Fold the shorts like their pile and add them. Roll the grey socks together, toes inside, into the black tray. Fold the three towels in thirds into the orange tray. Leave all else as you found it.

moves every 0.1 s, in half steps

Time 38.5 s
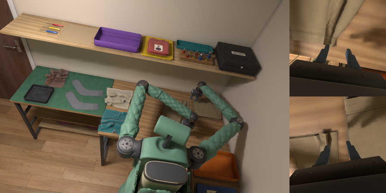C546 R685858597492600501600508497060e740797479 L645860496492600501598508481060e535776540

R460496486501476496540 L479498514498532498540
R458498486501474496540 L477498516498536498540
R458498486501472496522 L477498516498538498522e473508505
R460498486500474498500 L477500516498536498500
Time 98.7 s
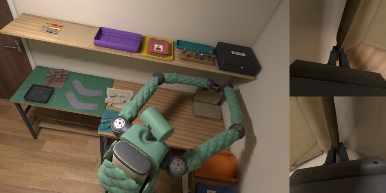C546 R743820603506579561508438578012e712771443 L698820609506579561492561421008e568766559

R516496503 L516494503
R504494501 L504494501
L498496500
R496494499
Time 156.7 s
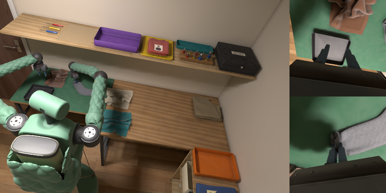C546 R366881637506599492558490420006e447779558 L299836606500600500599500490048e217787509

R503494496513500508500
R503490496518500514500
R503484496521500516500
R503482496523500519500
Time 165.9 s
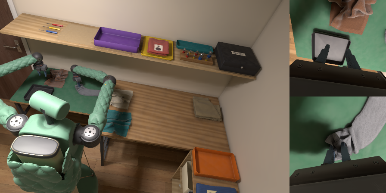C546 R376880623513598482558478421018e466789558 L299836606500600500599500490048e217788509

R503502496498500500492
hold
R501500496500500500496
hold
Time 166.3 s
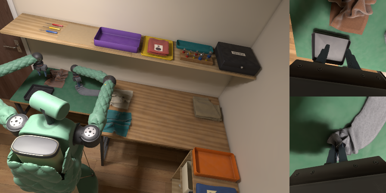C546 R377880623513597482557477421007e466789558 L299836606500600500599500490048e217788509

R500502498500500500497
hold
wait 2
R500502498502500500497
hold
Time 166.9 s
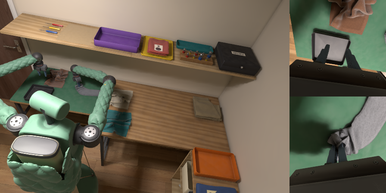C546 R377880623514597482557477421006e466789558 L299836606500600500599500490048e217788509

hold
hold
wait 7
R500500498503500505500
R501498496507500507500
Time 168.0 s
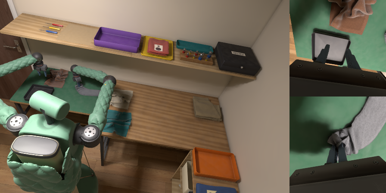C546 R377880623512598483558479421006e467789558 L299837606500600500599500490048e217788509

R501494496514500511500e519500497
R503490496520500514500
R503486496523500519500
R503484496527500521500
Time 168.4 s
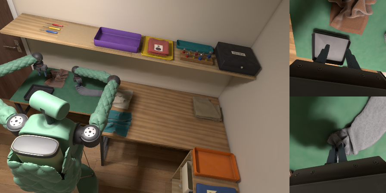C546 R377879622502600498559497419006e476786557 L299837606500600500599500490048e217787509

R503484494529500522500e553494488
R505484495529500522500e547492488
R505482495529500522500e549498487
R505482493529502522500
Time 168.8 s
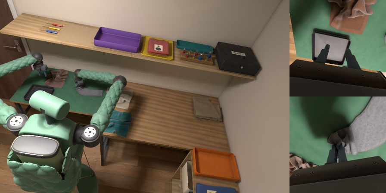C546 R377876621486597519557523422006e489782553 L299836606500600500599500490048e217787509

R506484491529500522500
R506486491529500520500
R508486491529500522500
R508488489527500521500
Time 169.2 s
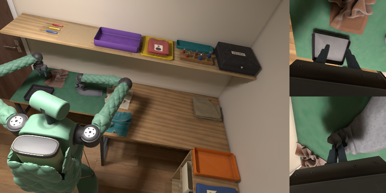C546 R379873620472588539552548429006e501782549 L299836606500600500599500490048e217787509

R508492489529500522500
R506494489529500520500e539542485
R508496489529500522500e544554482
R508498487527500521500e542574481
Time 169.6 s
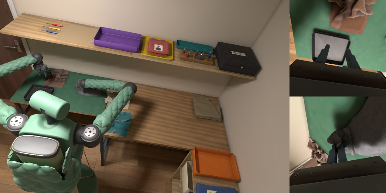C546 R380873618460573555543568441006e513790544 L299836606500600500599500490048e217787509

R507500487525498519500e548600474
R506502489523500517500e542616471
R507500493518500512500e525600476
R505500495511500508500e509568485
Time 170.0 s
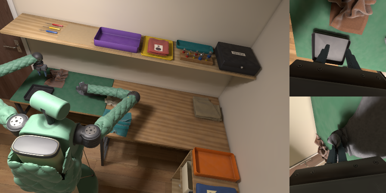C546 R381873616453560564536580451006e522810538 L299836606500600500599500490048e217787509

hold
hold
R502496498502500500500
R502496498
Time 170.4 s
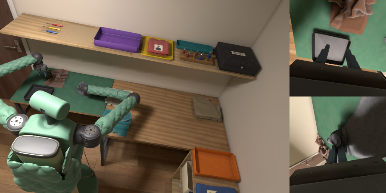C546 R381873616452559565535581452006e523814537 L299837606500600500599500490048e217787509

hold
hold
hold
hold
R505496495500500500514e494514501
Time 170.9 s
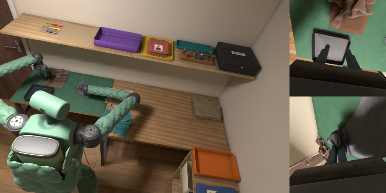C546 R381873616452559565535581453006e523814537 L299836606500600500599500490048e217787509

R508496489498500498500e501520496
R514496482494500497500e505512495
R517494477493500497500e507502495
R517492475493500495500e504490499
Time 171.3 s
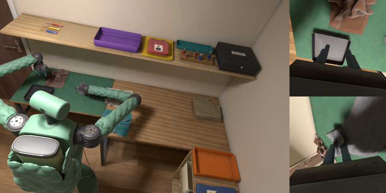C546 R384873613454562563536578450020e526815535 L299836606500600500599500490048e217787509

R515494476493500495500e500486502
R511494484493500495500
R508494491
hold
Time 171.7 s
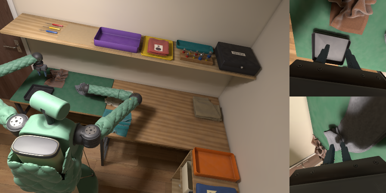C546 R386872610456566560539575446020e527812535 L299836606500600500599500490048e217787509

R503498496
hold
hold
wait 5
R500496498499498496525
